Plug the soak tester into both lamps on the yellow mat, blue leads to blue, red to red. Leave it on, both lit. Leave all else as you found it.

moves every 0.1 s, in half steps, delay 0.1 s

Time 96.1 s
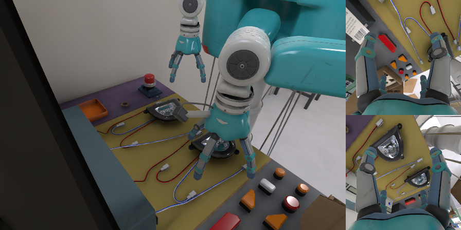C539 R515579404500600500575500433126t500427623i572500623m500572623r428500623e494458416 L530581315500600500425500566126t500573623i573500623m500427623r427500623e600524298

L493502501498504501500
L476510499500512503500e483522511
L458520496498522504500e472536520
L445534493498530504500e458550531
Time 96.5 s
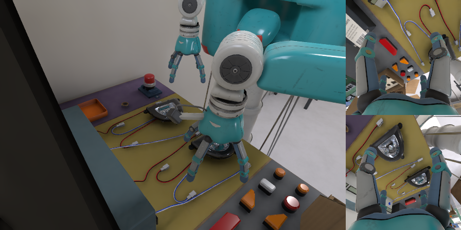C539 R515579404500600500575500433126t500427623i572500623m500572623r428500623e494458415 L525584314499600500431499572126t500573623i573500623m500427623r427500623e596528301

L441546494498534504500e453560541
L448556499498536501500e455562547
L463556505499534498500e461556547
L478550508499528496500e472546541
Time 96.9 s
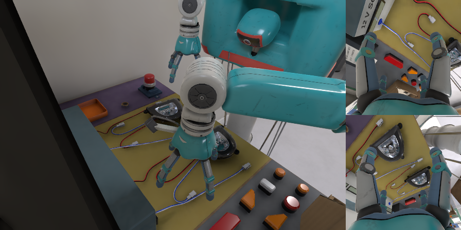C539 R515579404500600500575500433126t500427623i572500623m500572623r428500623e494458415 L514596314499600500451499587126t500573623i573500623m500427623r427500623e587541310

L488536507500520497500e481530528
L494516505e490514513
L500502503500502500500e498504504
hold
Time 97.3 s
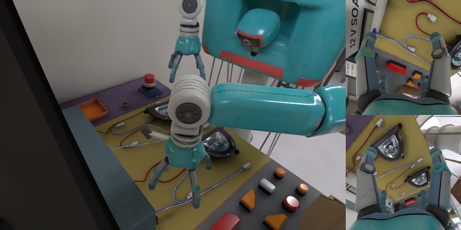C539 R515579404500600500575500433126t500427623i572500623m500572623r428500623e494458416 L512601315500600500459500591126t500573623i573500623m500427623r427500623e584545314

hold
hold
hold
hold
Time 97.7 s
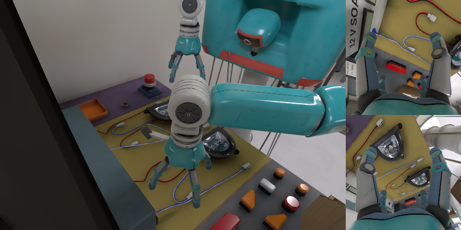C539 R515579404500600500575500433126t500427623i572500623m500572623r428500623e494458416 L512601315500600500459500591126t500573623i573500623m500427623r427500623e584545314

L501494502
hold
hold
hold
